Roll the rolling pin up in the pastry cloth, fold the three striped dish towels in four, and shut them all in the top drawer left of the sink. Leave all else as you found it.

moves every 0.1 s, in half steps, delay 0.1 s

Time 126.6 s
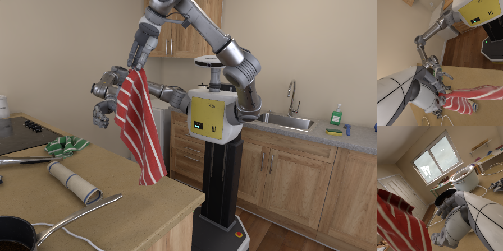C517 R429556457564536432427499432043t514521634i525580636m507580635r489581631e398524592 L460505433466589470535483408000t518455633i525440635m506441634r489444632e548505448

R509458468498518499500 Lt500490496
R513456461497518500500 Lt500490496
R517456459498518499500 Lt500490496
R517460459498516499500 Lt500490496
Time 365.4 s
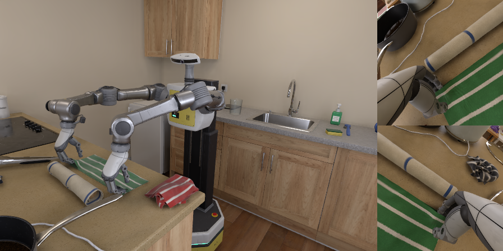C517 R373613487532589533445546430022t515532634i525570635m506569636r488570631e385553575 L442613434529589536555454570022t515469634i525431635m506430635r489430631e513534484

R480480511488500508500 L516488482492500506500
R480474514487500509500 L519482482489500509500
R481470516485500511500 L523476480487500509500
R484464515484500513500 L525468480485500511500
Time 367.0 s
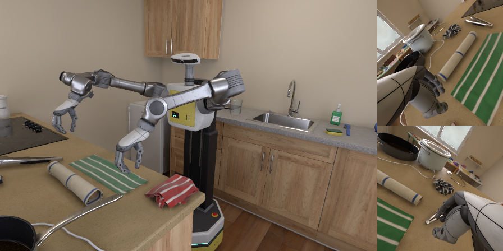C517 R359583505506600498433503426022t515532634i525570635m506569636r488570631e364532612 L452592432507600503589492545022t515469634i525431635m506430635r489430631e547520483

R500486516 L504490514500508503500
hold
L500502500
hold
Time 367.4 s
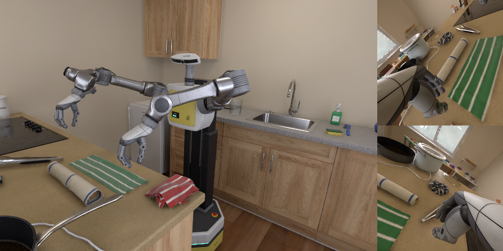C517 R358580509503600496432499427022t515532634i525570635m506569636r488570631e363530617 L453590435505600501593495537022t515469634i525431635m506430635r489430631e551520483

hold
hold
R502496504
hold
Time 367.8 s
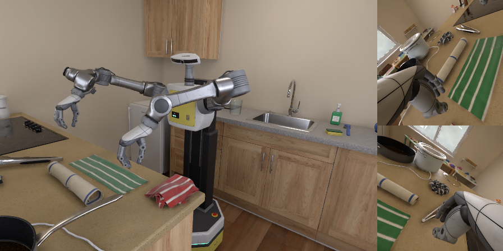C517 R358580509503600496432499427022t515532634i525570635m506569636r488570631e363530617 L453590435505600502593495537022t515469634i525431635m506430635r489430631e551520483

hold
R502498501
hold
L495498509500504500500t500502500i500497500m500497500r500497500
L480498523500514500500t499506500i500494500m500494500r500493500
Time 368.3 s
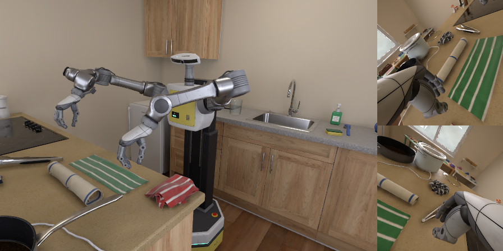C517 R358580509503600496432499427022t515532634i525570635m506569636r488570631e363530617 L453590435505600502593495537022t515469634i525431635m506430635r489430631e551520483

L466500534499522502500t499509500i500491500m500491500r500491500e470508495
L460502537500526503500t498510500i500489500m500490500r500490500e466510494
L460504537502526501500t498511500i500489500m500489500r500490500
L463506537502526501500t498511500i500489500m500489500r500489500
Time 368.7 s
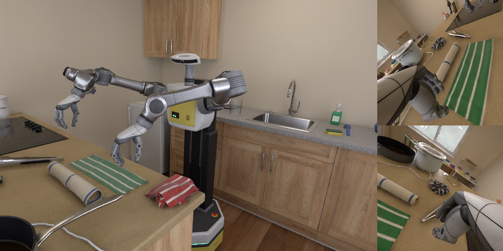C517 R358580509503600496432499427022t515532634i525570635m506569636r488570631e364530617 L446590440504600501597496524040t514477634i525421636m506421635r489420631e547521483

L466508534500526503500t498511500i500490500m500489500r500489500
L466508534500526503500t498510499i500490500m500490500r500489500
L467510532500524503500r500493500
L467512535500524503500
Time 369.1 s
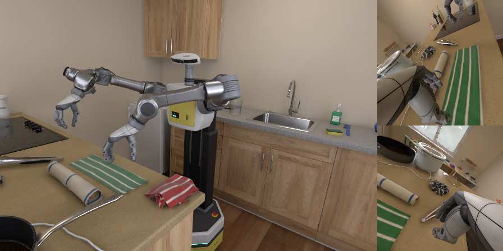C517 R358580509503600496432499427022t515532634i525570635m506569636r488570631e363529617 L438592447503600500600497504068t512491634i525407636m506407635r489406631e542525481

L468512534499526502500
L470512532502526501500e459524496
L472514529502526501500
L471514530500526503500
